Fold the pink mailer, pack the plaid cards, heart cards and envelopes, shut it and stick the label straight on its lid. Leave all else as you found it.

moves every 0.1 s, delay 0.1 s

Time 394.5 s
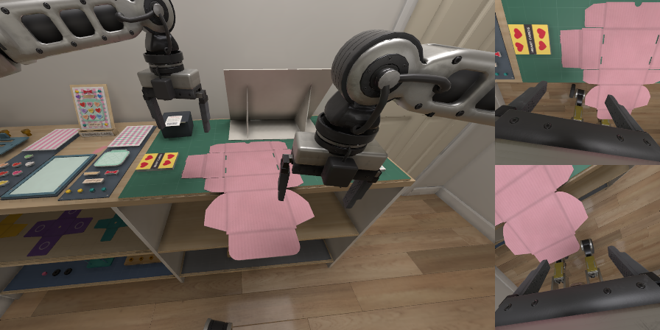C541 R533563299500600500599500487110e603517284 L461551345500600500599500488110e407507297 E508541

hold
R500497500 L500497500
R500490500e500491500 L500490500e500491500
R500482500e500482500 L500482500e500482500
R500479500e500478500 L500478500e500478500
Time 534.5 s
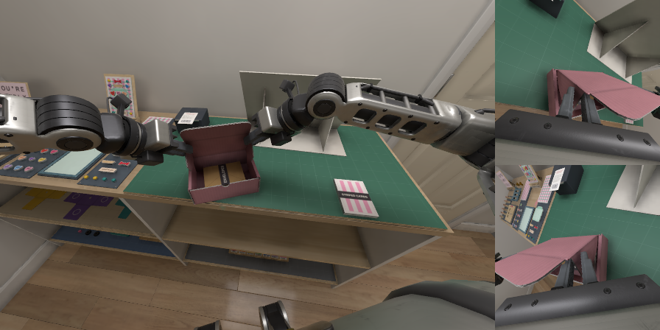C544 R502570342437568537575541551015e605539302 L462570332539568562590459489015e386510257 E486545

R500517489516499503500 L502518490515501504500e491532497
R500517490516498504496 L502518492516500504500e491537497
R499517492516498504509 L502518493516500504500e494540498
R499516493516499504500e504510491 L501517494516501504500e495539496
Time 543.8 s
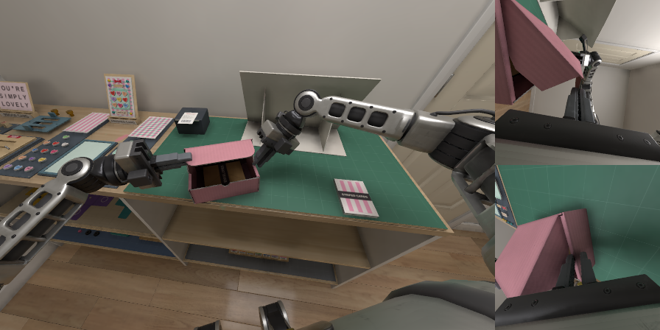C544 R507589342443581485578559521013e597542308 L469565322597500526505402482002e395577240 E486545

L499507502518500504500
L499507502518500504500
L499506502518500505500
L499506503517500505500
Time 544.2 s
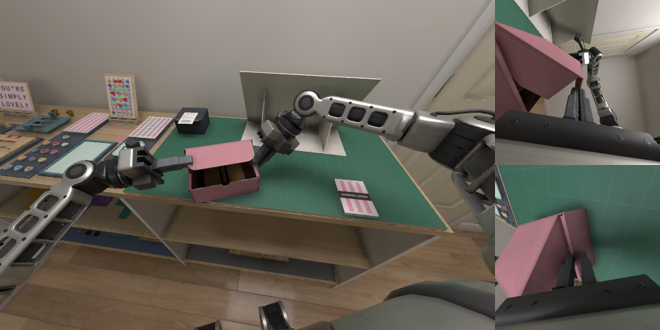C544 R507589342443581485578559521013e597542308 L469567322597500526511409460002e397580240 E486545

L499506503517500504500
L499506503518500504500
L499506503518500504500
L499505503517500504500e503503501
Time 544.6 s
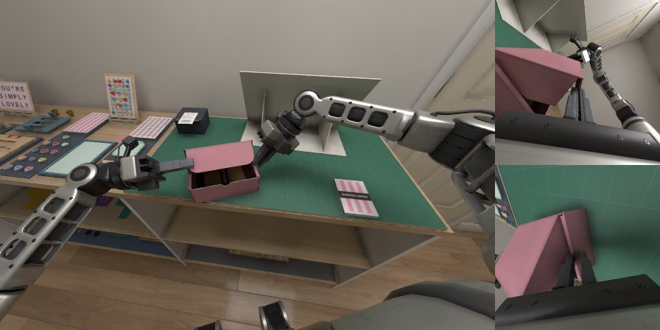C544 R507589342443581485578559521013e597542308 L469569323597500526517423438002e400583240 E486545

L499504502512500503500
L499501502505500501510
L500499500495500499505
L500498500488500497500
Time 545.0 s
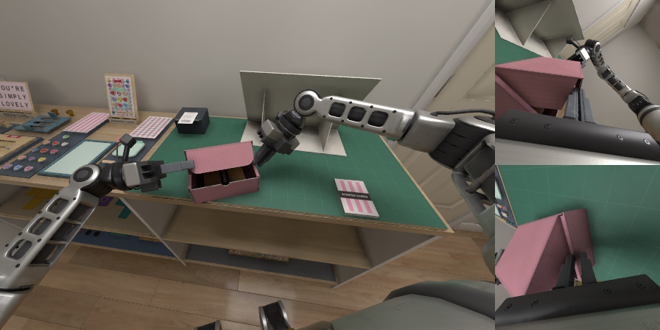C544 R507588342443581486578559521012e597542308 L469570323597500526519432429012e400583240 E486545

L500499501489500498500
hold
hold
L499501502
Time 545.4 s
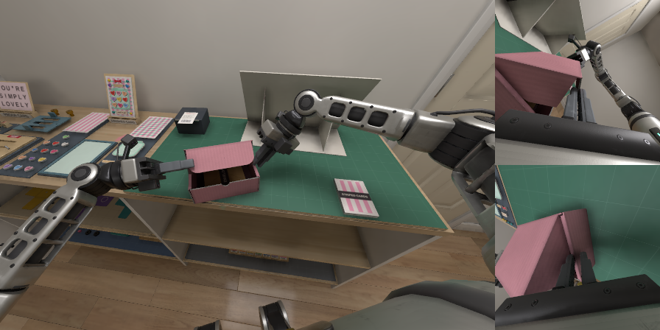C544 R507588342443581486578559521013e597542308 L469569323597500526517424437004e399582240 E486545

hold
hold
L500499501493499498505
L500497500486499496507
L500495500483500495500
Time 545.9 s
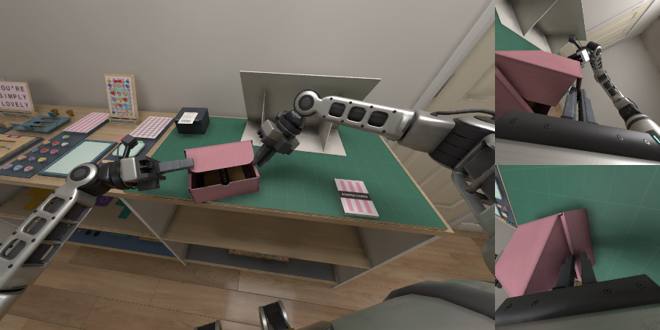C544 R507588342443581486578559521013e597542308 L469568323596500526515418445011e399581240 E486545

L500494500482500496503
L500494501482500496500
L499494501483500496503
L499494501483500496500
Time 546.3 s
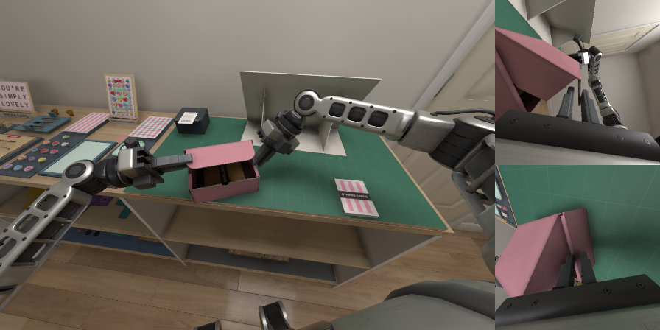C544 R507588342443581485578559521013e597542308 L469565322596500526509406468017e396579240 E486545

L498493501483500495506
L497493502483500495500
L496494502483500496505e492490502
L495494502483500496500e492489502
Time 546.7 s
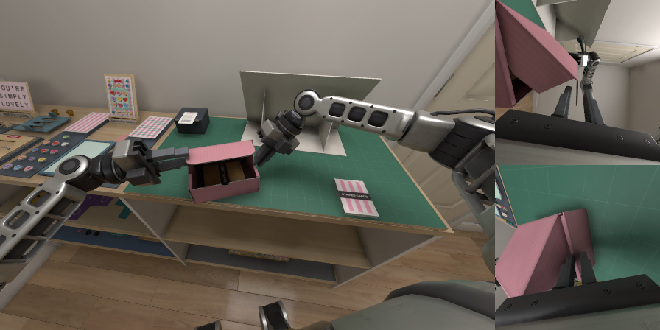C544 R507588342443581485578559521013e597542308 L468562323596500526502400492028e393575241 E486545

L494493502484500496506e493490501
L490495501483500498500
L486497500483499501506
L483498499483499503500
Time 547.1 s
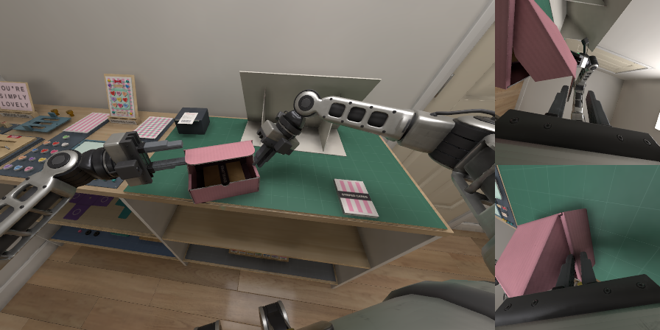C544 R507589342443581485578559521013e597542308 L464560322596504527499402517040e389570240 E486545

L483498499483499503503
L489498501483498506500
L496497502484498509503
L500495504485498510500
